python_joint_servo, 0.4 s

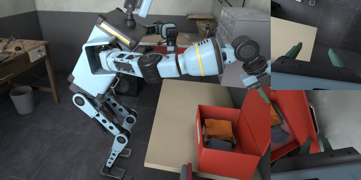R joints 131 41 -74 44 -102 70 -89, 763 -473 323, 64 1 -77, 77 -1 64, 36. L joints 116 64 -78 137 90 -96 72, 378 257 149, 6 0 -100, 0 100 0, 91. Torso joints 338. Base. Camera 430 -1146 672, -19 85 -49, 97 22 0
right.servo_j([2.288, 0.724, -1.289, 0.761, -1.778, 1.230, -1.548])
right.gripper.move(0.036)
left.servo_j([2.027, 1.123, -1.359, 2.394, 1.574, -1.668, 1.263])
left.gripper.move(0.091)
torso.move(0.338)
base.move(0.000, 0.000, 0.000)

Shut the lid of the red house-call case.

right.servo_j([2.276, 0.785, -1.288, 0.872, -1.782, 1.232, -1.496])
left.servo_j([2.028, 1.122, -1.358, 2.395, 1.575, -1.669, 1.266])
